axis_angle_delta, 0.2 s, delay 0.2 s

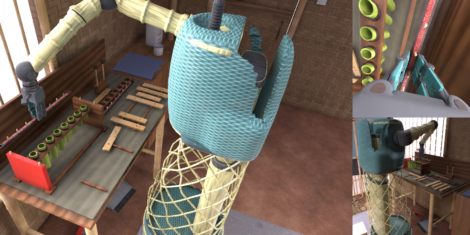R 771 213 210, 1 0 -100, 100 -6 1, 20. Base. Camera -58 1007 1084, 16 -75 -64, -95 -28 10

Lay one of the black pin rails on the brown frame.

position: -5.6 0.8 2.8; rotation: -0.18 0.17 -0.97 2.6; gripper: 1.2
base: 0.0 0.0 0.0
